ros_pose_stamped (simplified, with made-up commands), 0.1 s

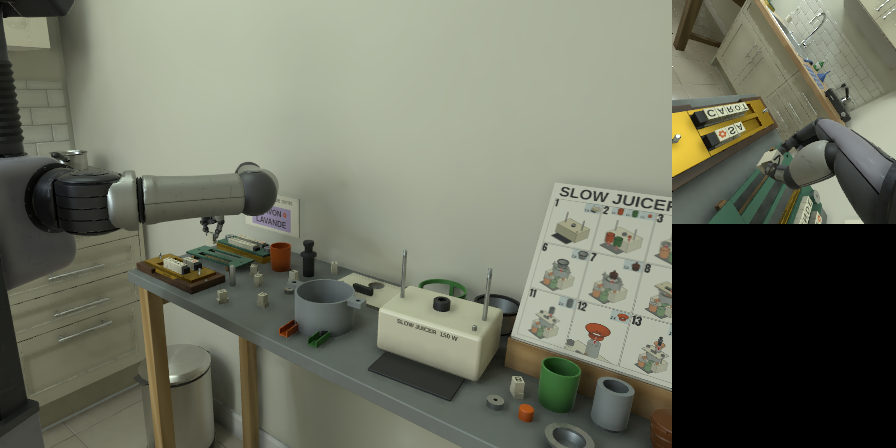R 520 -89 945, 0 10 -99, 6 99 10, 6, tips 13 26 104, 13 51 105, 6 38 52, -8 36 47. Base. Camera -530 -792 1331, 91 30 -28, 32 -95 2
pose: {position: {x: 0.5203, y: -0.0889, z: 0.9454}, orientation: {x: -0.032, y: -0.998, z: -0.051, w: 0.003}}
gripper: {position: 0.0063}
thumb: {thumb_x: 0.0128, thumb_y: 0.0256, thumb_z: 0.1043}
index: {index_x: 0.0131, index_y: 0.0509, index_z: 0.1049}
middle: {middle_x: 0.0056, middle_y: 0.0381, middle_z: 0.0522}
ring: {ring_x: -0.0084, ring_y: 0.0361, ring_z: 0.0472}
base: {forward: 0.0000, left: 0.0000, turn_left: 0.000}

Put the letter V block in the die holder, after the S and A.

pose: {position: {x: 0.5065, y: -0.0706, z: 0.9397}, orientation: {x: 0.159, y: -0.985, z: -0.063, w: 0.014}}
gripper: {position: 0.0000}
thumb: {thumb_x: 0.0139, thumb_y: 0.0401, thumb_z: 0.0993}
index: {index_x: 0.0153, index_y: 0.0378, index_z: 0.1000}
middle: {middle_x: 0.0056, middle_y: 0.0376, middle_z: 0.0525}
ring: {ring_x: -0.0083, ring_y: 0.0357, ring_z: 0.0476}
base: {forward: 0.0000, left: -0.0001, turn_left: 0.000}
